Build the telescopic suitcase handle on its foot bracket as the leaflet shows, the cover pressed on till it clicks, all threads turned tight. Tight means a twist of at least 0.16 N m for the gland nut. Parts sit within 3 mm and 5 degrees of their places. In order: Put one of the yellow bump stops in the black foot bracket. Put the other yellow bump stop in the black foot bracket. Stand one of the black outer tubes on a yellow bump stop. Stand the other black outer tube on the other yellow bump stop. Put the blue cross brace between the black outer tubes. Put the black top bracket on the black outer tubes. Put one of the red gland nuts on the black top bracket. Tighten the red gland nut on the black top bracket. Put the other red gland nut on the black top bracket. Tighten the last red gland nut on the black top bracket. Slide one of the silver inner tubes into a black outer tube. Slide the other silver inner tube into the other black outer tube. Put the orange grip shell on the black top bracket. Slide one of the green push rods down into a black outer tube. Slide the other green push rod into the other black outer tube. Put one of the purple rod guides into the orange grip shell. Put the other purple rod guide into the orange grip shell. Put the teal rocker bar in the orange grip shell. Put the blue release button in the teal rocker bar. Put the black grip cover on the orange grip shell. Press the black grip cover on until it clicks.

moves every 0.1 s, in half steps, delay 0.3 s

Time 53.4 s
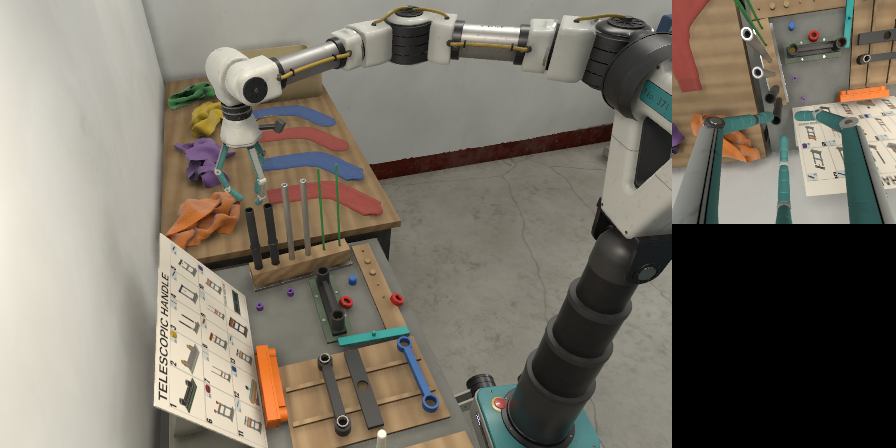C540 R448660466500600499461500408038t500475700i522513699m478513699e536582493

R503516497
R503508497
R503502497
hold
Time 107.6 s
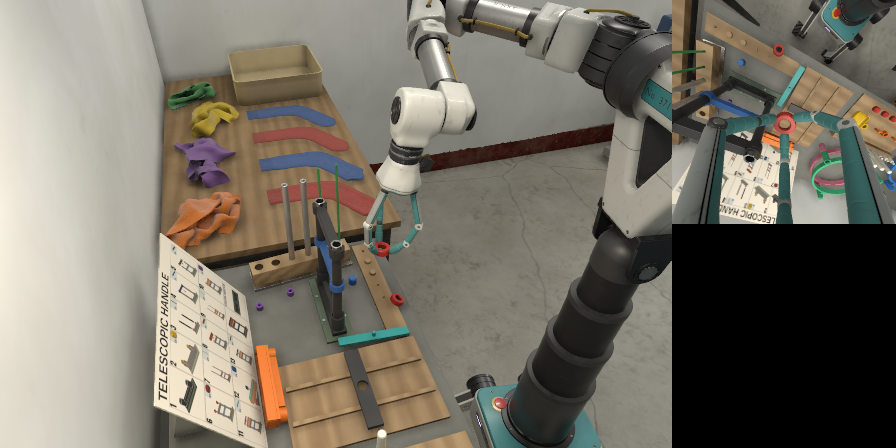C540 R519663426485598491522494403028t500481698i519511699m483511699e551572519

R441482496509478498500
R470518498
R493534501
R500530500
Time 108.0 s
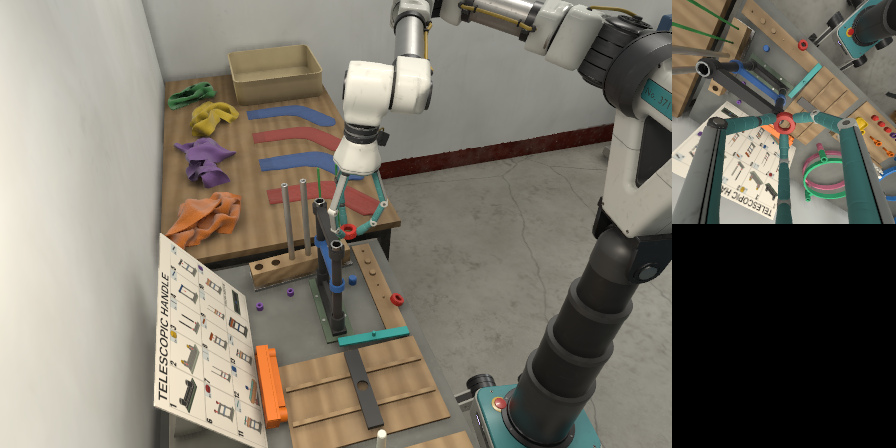C540 R501651426490599496541501409028t500481699i518511699m483510699e547563510

R502518499
R503510497
R503504497
hold
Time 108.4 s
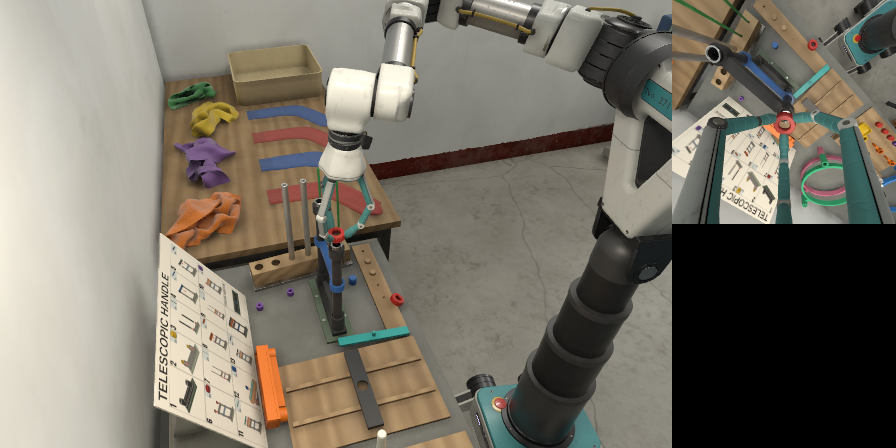C540 R497655426491600498545502411028t500481699i518511699m483510699e545565508

hold
hold
R503504497
R506508498
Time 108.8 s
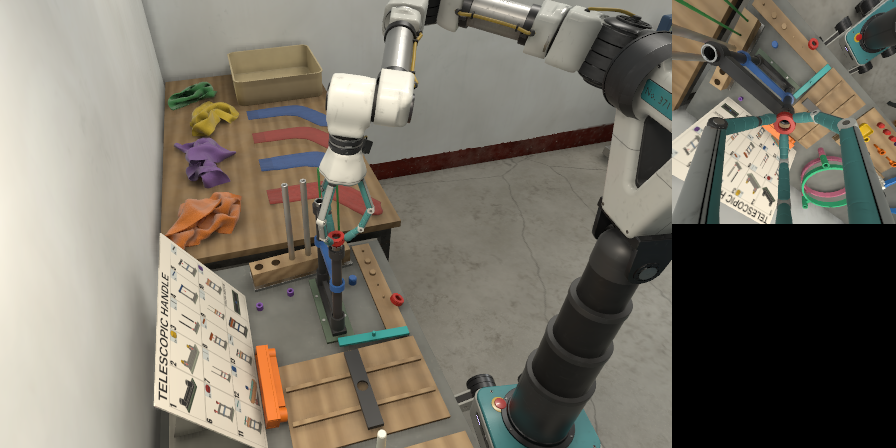C540 R497657426490600498545502411028t500481699i518511699m483510699e544566508

R506512498
R503510497
R503508497
R503506497
R503504497
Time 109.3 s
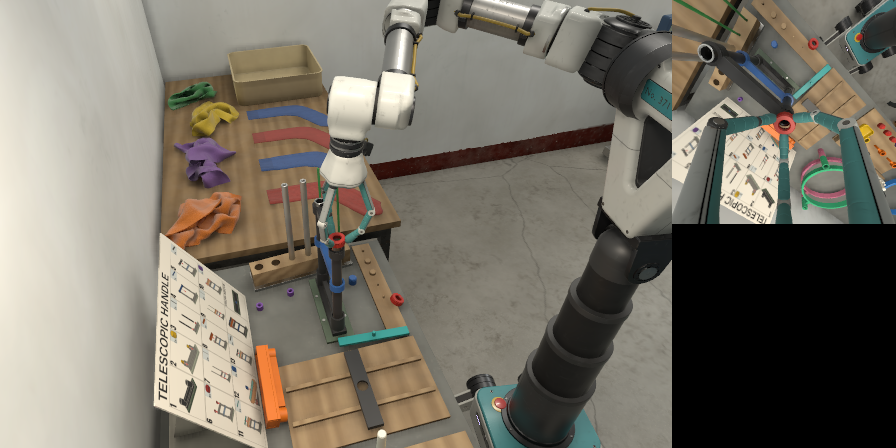C540 R498659426490600498545502411028t500481699i518511699m483510699e544567508

R503504497
Ri484489494m515493495
hold
hold
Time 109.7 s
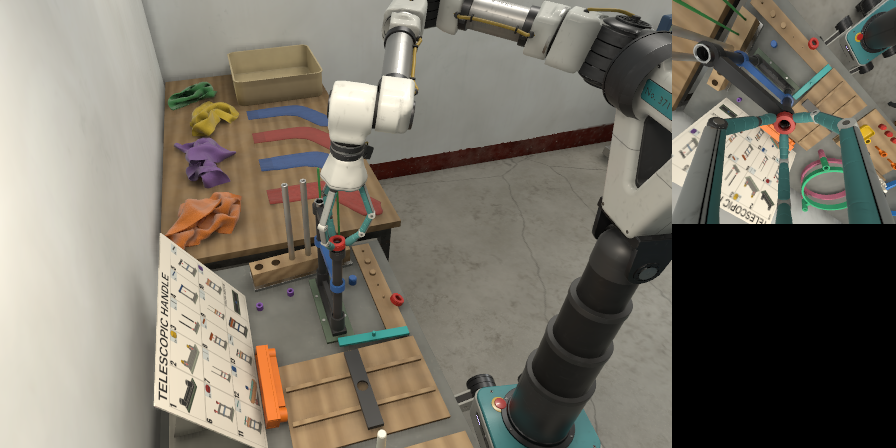C540 R498660426490600498545502411028t500481699i518511699m483510699e544568508

Rt500506499i492495498m508496498
Rt500499500i499500500m500499500
R502500499i501501500m499500500
Rt500499500i501501500m499501500
Rt500499500i502501500m499501500
Rt500497500i502501500m498502500
Rt500493500i505502500m495503500
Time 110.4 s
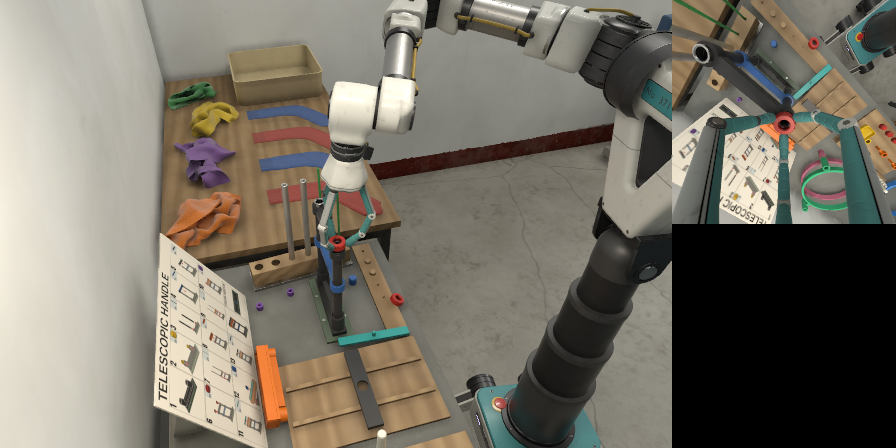C540 R498660426490599498545502411031t500479699i519511699m481510699e544568508

Ri504502500
hold
Rm498501500
R502496499502500496500
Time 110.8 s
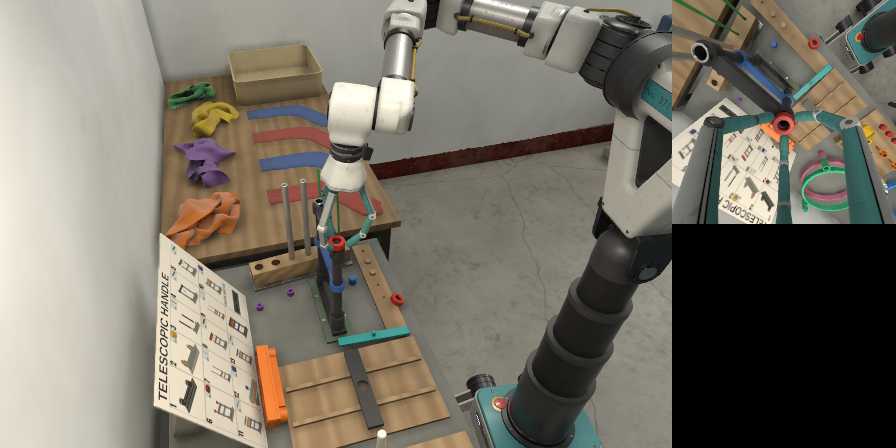C540 R498661426490600498545502411038t500475699i523513699m478513699e544568508

R499496498504500489500
R496494495504500486500
R496496495504500486500
R499496496504480492500
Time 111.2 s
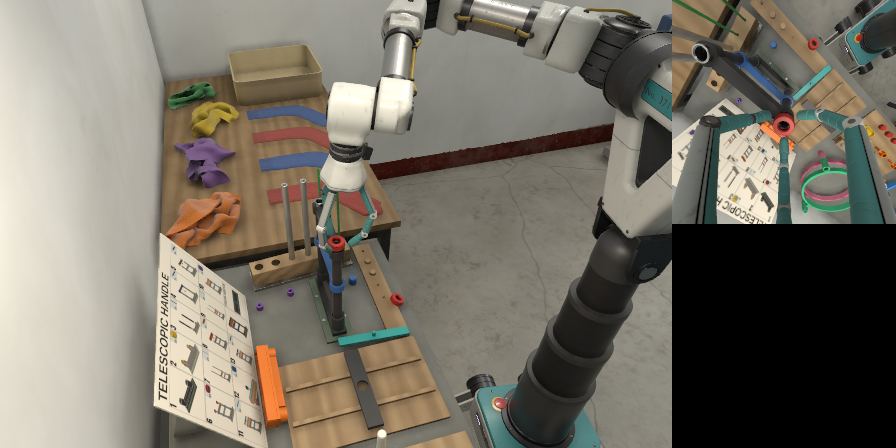C540 R498661426492600498545502411045t500471699i525514699m475515699e544568507

R502496499502444496500e498498494
R504496499502412499500
R503496497500396500500
R503498497500392500500e501506504
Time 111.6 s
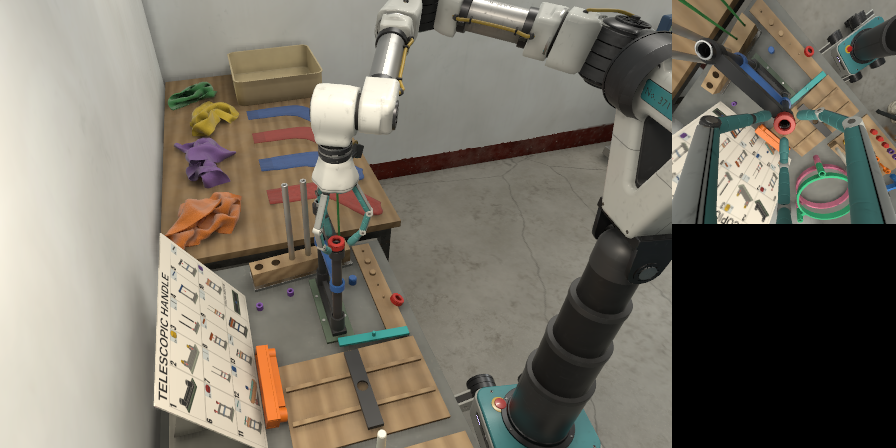C540 R497660426499600500552501414045t500471699i525514699m475515699e542568504

R502498499500390500500
R502498499500390500500
R503498497500392500500e502506506
R503498497500392500500
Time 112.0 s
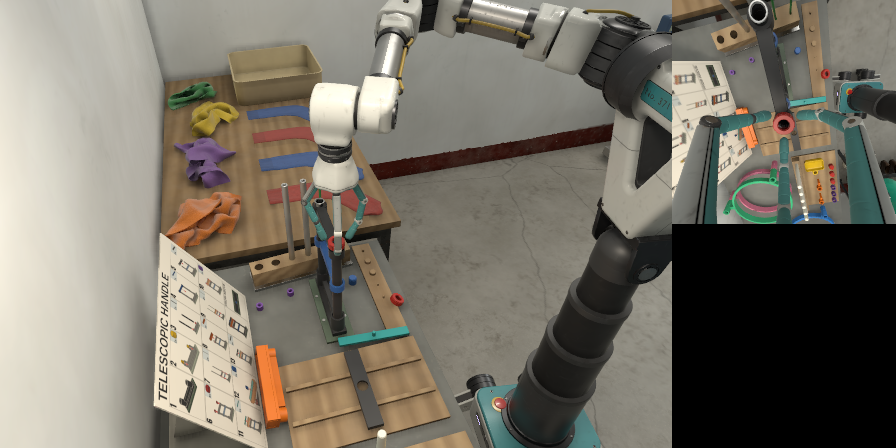C540 R497660426500600500592500462045t500471699i525514699m475515699e542568504

R503496497500392500500
R503498497501390502500e501508504
R502498499501390502500
R502498499500412500500
